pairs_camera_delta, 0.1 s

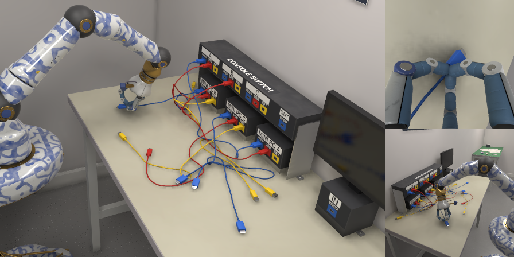R -246 -85 1756, -53 63 56, -17 -73 66, 1, tips 0 -9 133, 5 3 131, -9 6 133. Base. Camera 909, 7 -84 -53

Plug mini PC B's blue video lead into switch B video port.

position x=+6 y=-16 z=-12 grip=-1 thumb thumb_x=+0 thumb_y=+8 thumb_z=-6 index index_x=-7 index_y=-4 index_z=-5 middle middle_x=+10 middle_y=-6 middle_z=-8
